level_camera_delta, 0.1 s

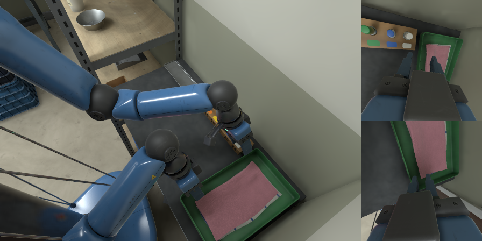R 35 617 151, 37 90 -22, 44 -38 -82, 22. L 184 598 291, 39 91 -15, 44 -33 -83, 48. Base. Camera 695, -1 84 54, 100 1 0

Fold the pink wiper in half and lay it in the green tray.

R475487501512498502534 L459487531511498504540 B500500500
